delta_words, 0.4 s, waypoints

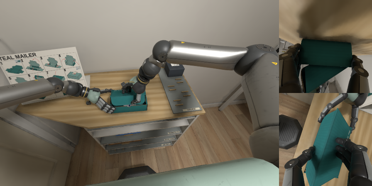R -53 490 386, -44 90 4, -46 -27 85, 56, tips 0 -39 145, 23 35 146, 0 35 146, -23 36 147. L -170 560 409, 81 59 8, -10 0 99, 126, tips 0 78 143, 23 -72 146, 0 -75 146, -23 -73 146. Base. Head -8 50. Camera 607, 0 77 64, 100 0 0

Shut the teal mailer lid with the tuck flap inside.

R right 1 down 18 near 1 tipnear 1 cw 1 close 1t500502500i500500500m500500500r500499500 L right 0 tipaway 0 close 5t500487505i500509503m500507503r500505502 E500500
